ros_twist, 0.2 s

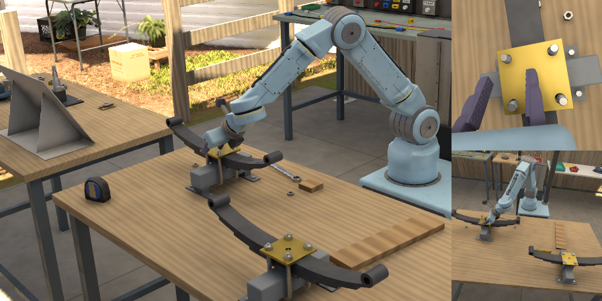R 556 -305 125, 0 -71 -71, -100 0 0, 45. Camera 1645 1115 824, -57 -73 -37, -77 64 -7

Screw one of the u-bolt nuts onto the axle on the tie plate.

twist: {linear: {x: -0.002, y: 0.002, z: 0.083}, angular: {x: 0.00, y: 0.00, z: 0.00}}
gripper: {position: 0.045}
